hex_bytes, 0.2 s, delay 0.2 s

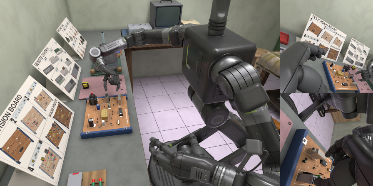R -169 597 846, -5 79 -62, 99 -4 -13, 32, tips 15 15 124, 15 80 125, 6 44 74, -10 41 64, -22 40 58. L 90 404 324, -23 27 94, 97 7 22, 96, tips 15 12 123, 21 -106 124, 4 -106 125, -13 -107 122, -28 -104 102. Base. Camera 685, 0 60 80, 100 1 0

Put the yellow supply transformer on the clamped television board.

85D5B179EA217D2A6AABA8008008008008008008008008008007F37FF8067F2813800800800800800800000800800800800800800800800800800800800800800800800800800
